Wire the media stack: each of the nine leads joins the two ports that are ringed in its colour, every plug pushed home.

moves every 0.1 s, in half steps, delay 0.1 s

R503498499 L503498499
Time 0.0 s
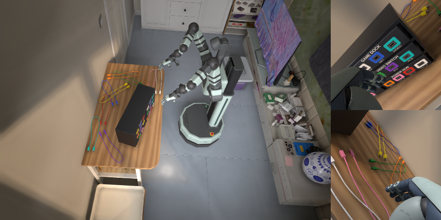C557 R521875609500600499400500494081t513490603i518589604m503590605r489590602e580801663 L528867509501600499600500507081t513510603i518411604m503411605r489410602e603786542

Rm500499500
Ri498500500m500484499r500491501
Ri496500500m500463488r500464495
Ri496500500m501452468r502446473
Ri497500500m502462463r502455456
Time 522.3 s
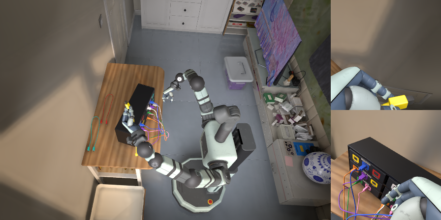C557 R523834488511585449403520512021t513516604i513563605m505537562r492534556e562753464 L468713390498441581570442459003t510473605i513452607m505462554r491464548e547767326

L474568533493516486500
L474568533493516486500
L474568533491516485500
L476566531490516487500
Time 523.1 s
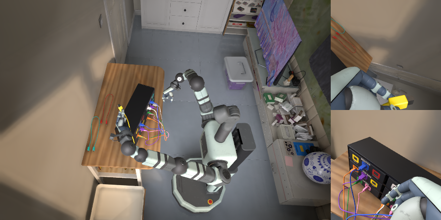C557 R523834488511585449403520512021t513516604i513563605m505537562r492534555e562752464 L457741404506451587547424454003t510473605i513452607m505462554r491464548e533782349

Le501500503
hold
hold
L505500498
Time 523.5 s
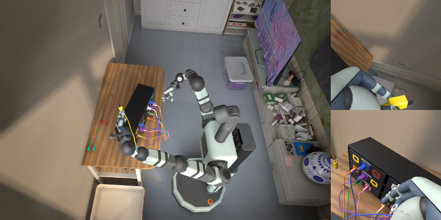C557 R523834488511585449403520512021t513516604i513563605m505537562r492534555e562753464 L457741404506451587547424454003t510473605i513452607m505462554r491464548e533782349

hold
hold
hold
hold
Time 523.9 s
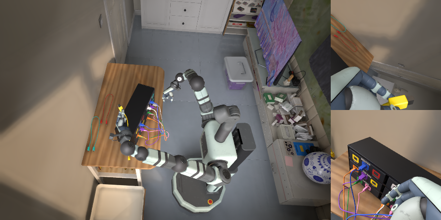C557 R523834488511585449403520512021t513516604i513563605m505537562r492534556e562753464 L457741404506451587547424454003t510473605i513452607m505462554r491464548e533781349

hold
hold
hold
hold
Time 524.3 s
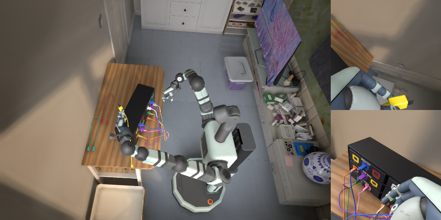C557 R523834488511585449403520512021t513516604i513563605m505537562r492534555e562753464 L457741404506451587547424454003t510473605i513452607m505462554r491464548e533781349

hold
hold
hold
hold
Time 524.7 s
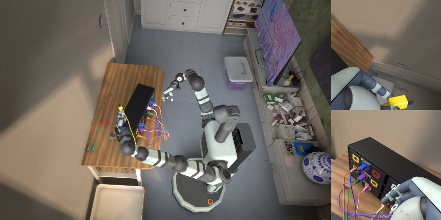C557 R523834488511585449403520512021t513516604i513563605m505537562r492534556e562753464 L457741404506451587547424454003t510473605i513452607m505462554r491464548e533781349

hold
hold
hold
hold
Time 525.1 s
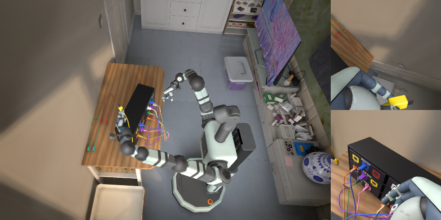C557 R523834488511585449403520512021t513516604i513563605m505537562r492534556e562753464 L457741404506451587547424454003t510473605i513452607m505462554r491464548e533781349

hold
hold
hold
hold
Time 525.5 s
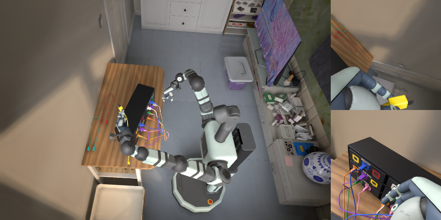C557 R523834488511585449403520512021t513516604i513563605m505537562r492534556e562753464 L457741404506451587547424454003t510473605i513452607m505462554r491464548e533781349

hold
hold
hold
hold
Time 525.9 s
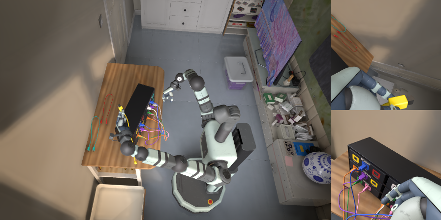C557 R523834488511585449403520512021t513516604i513563605m505537562r492534556e562753464 L457741404506451587547424454003t510473605i513452607m505462554r491464548e533781349

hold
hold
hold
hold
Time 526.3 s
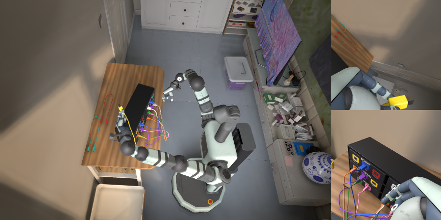C557 R523834488511585449403520512021t513516604i513563605m505537562r492534555e562753464 L457741404506451587547424454003t510473605i513452607m505462554r491464548e533781349

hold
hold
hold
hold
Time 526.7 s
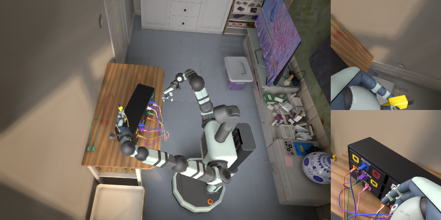C557 R523834488511585449403520512021t513516604i513563605m505537562r492534556e562753464 L457741404506451587547424454003t510473605i513452607m505462554r491464548e533781349

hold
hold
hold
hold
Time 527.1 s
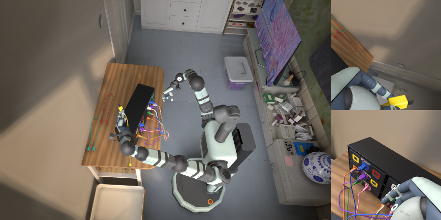C557 R523834488511585449403520512021t513516604i513563605m505537562r492534556e562753464 L457741404506451587547424454003t510473605i513452607m505462554r491464548e533781349

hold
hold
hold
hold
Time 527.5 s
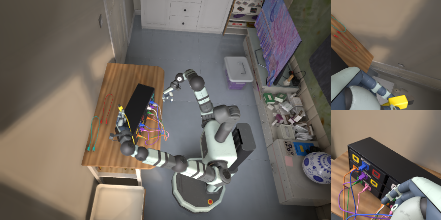C557 R523834488511585449403520512021t513516604i513563605m505537562r492534556e562753464 L457741404506451587547424454003t510473605i513452607m505462554r491464548e533781349

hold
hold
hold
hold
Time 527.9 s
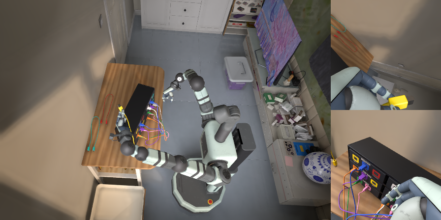C557 R523834488511585449403520512021t513516604i513563605m505537562r492534556e562753464 L457741404506451587547424454003t510473605i513452607m505462554r491464548e533781349

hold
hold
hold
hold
